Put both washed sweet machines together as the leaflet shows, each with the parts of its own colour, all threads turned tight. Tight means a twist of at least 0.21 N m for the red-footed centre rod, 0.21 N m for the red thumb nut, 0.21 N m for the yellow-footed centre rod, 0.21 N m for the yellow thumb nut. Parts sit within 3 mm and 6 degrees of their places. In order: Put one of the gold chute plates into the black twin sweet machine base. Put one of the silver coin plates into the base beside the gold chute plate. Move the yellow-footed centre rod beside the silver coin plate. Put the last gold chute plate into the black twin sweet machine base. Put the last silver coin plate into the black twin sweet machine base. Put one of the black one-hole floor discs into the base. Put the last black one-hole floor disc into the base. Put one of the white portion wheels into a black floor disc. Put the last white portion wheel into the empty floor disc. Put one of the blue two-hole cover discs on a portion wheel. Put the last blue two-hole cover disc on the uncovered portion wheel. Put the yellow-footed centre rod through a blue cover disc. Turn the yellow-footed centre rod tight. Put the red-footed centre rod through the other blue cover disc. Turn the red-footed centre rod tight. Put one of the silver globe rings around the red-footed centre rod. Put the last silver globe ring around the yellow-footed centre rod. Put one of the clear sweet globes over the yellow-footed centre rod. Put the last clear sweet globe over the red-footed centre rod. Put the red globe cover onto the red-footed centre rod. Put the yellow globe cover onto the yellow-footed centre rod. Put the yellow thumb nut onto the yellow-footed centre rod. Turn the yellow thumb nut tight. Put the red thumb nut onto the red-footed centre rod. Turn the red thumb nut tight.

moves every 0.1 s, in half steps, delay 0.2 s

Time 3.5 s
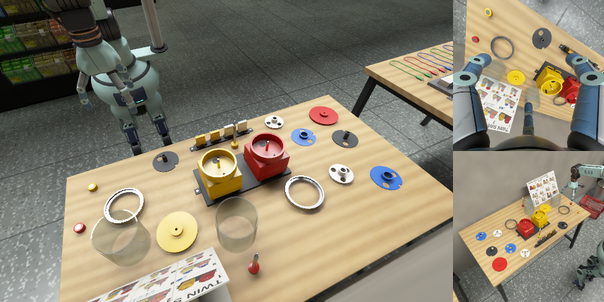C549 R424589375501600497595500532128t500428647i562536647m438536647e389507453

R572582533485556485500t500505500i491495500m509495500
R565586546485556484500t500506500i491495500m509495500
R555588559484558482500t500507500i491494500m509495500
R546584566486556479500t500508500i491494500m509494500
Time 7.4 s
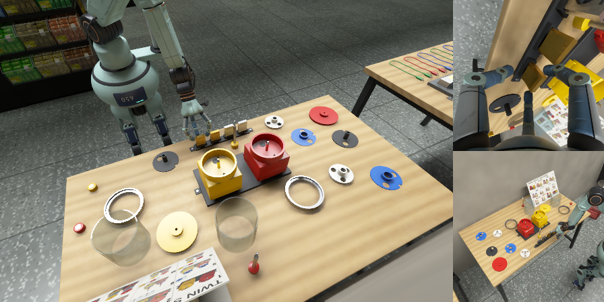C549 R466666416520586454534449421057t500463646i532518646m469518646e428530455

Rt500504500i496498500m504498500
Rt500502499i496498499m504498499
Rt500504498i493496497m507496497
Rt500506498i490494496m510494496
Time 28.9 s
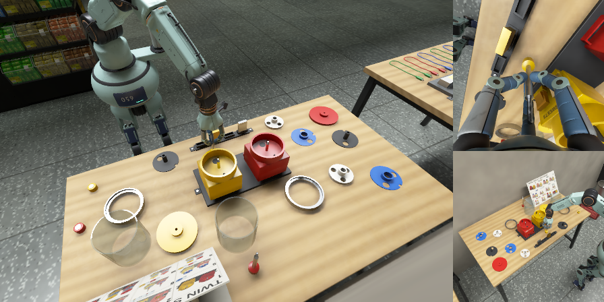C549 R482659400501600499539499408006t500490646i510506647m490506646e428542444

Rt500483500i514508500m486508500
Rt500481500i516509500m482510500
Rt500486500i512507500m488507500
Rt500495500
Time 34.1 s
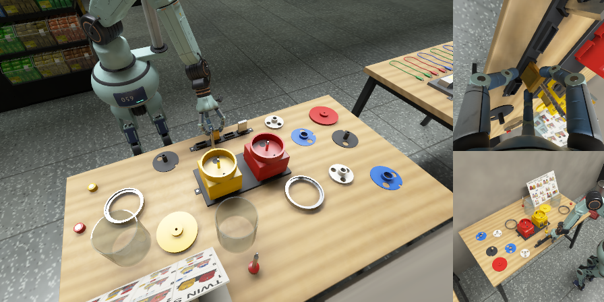C549 R481666422520586454534450421041t500474645i526514646m474514646e435533462

hold
R500490500
R502478501
R508464500t500494503i498503501m502503501
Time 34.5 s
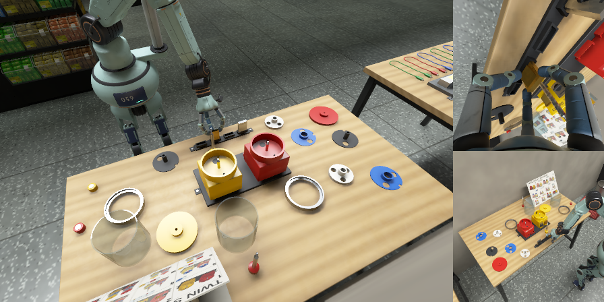C549 R481666422520586454534450421036t500478644i526511646m474511645e434532462

R520456496
R549456488i498504501m503504501
R575464478i497503500
R589476464t500499500i496502500m504502500
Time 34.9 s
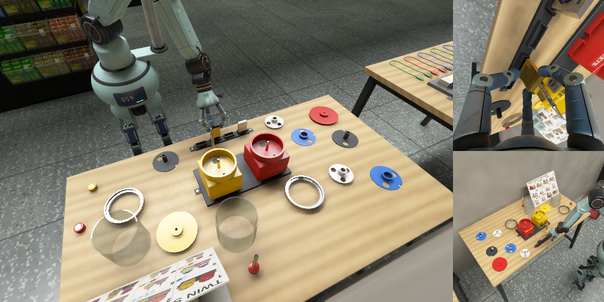C549 R483659422520586454534450421040t500474646i526513647m473513647e432528463

R594482450498498499500
R587490440i495500499m505500499
R579496436499500498500
R566510439i495499499m506499499
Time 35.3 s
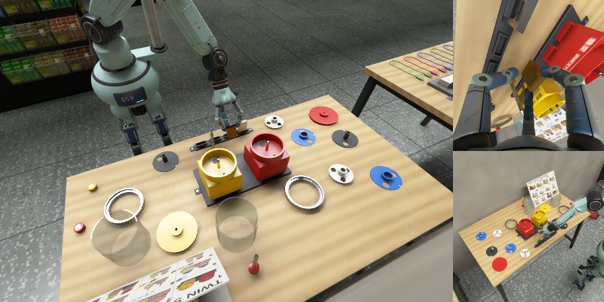C549 R502653414520586454534450421044t500472647i526516648m473516648e436533463

R550522448i494498498
R528526467m506498498
R511522487m507498498
R503512495i493498498
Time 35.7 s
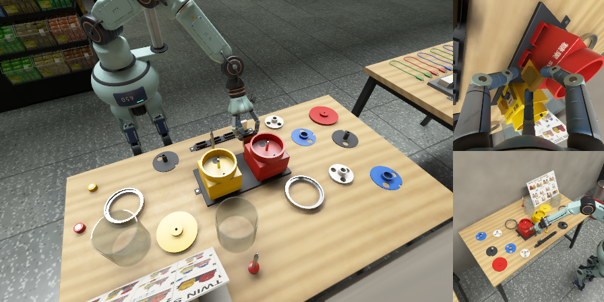C549 R516654402520586454534450421043t500472647i526516648m474516648e442546458

Rm507498498
R500502500
Ri492498498m508498497
hold
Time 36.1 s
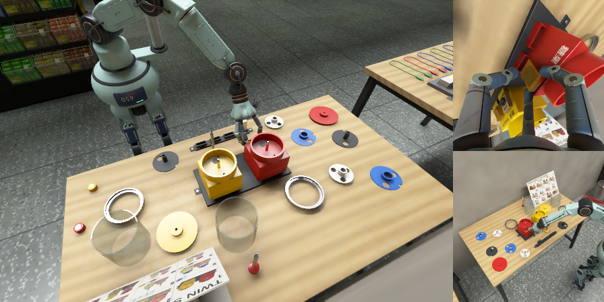C549 R518657400520586453534449421042t500472647i526515647m474515647e443550457

Ri491498497
hold
Rm508499498
Ri491499497
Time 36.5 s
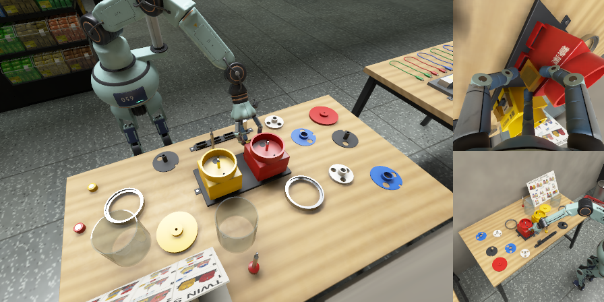C549 R518658400520586453534449421042t500472647i526514647m475514647e443550457

Ri490499497m509499497
R499504496501500502500
R496506495502498501500m510499497
R497506497
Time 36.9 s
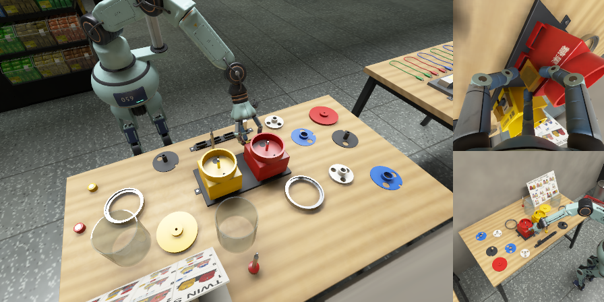C549 R518658400520586453534449421041t500472647i526514647m474514647e443550457

R499504498i490499497
R499508498i489499497m511499497
R499514498
R500518500
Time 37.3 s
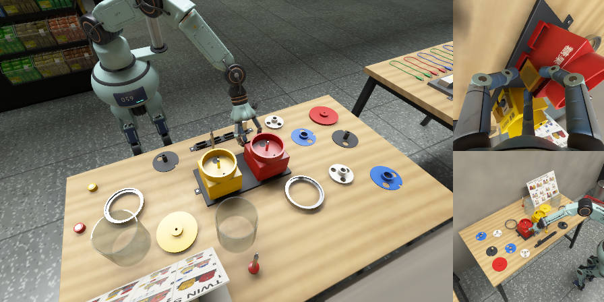C549 R517659399520587454535450421041t500472647i526514647m474514647e443551456

R500518500
R499516498i488499497m512499497
R499514498
R499508498
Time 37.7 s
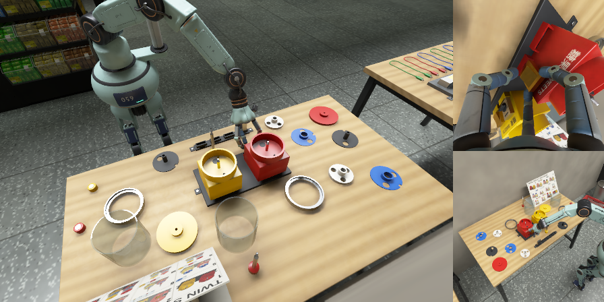C549 R517662399520587455535450421041t500472647i526514647m474514647e444553456

Rm512499497
R500500500i487499497m513499497
hold
hold
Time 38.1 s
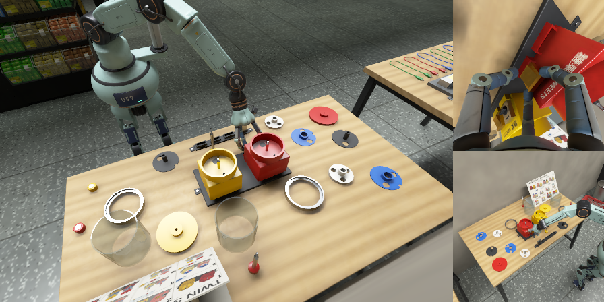C549 R517664399520587454535450421041t500472647i526514647m475514647e444555456

R500502500t500494500i492503497m507503498
R501502502i493503497m507503497
Rt500493500i496505497m504505498
R500502500m503504498
Ri497504498m502504498
Ri498503499m501504499
